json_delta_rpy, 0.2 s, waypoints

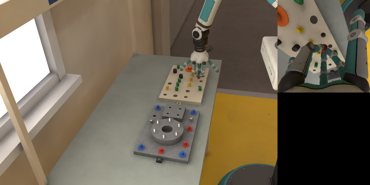R 435 -275 79, 0 0 -100, 4 100 0, 8, tips 0 -12 146, 102 -33 139, 7 10 147, -7 10 146, -101 -33 139. Base. Camera 439 1168 942, 20 -80 -56, -98 -19 -8

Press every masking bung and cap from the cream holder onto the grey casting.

{"arm": {"position": {"x": 27.8, "y": 42.3, "z": 9.6}, "rotation": {"roll": 0.2, "pitch": -0.1, "yaw": 8.6}, "grip": 0.00, "thumb": {"thumb_x": 0.0, "thumb_y": 5.7, "thumb_z": -3.0}, "index": {"index_x": -2.0, "index_y": 0.9, "index_z": 1.7}, "middle": {"middle_x": -3.1, "middle_y": -6.0, "middle_z": -4.0}, "ring": {"ring_x": 3.2, "ring_y": -4.0, "ring_z": -2.7}, "little": {"little_x": 6.3, "little_y": 1.9, "little_z": 3.9}}}
